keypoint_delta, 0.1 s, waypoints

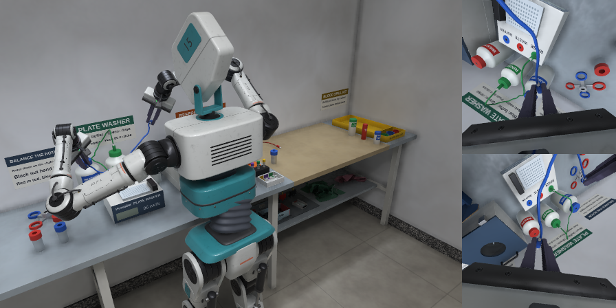R -383 453 1422, -45 78 43, -87 -50 -1, 14. L -661 597 1283, -13 80 59, -45 49 -75, 14. Base. Camera 857, -2 41 91, 100 4 0

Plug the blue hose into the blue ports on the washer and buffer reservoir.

R492488499479487500508496509 L486488512522489521500498500 B500500500
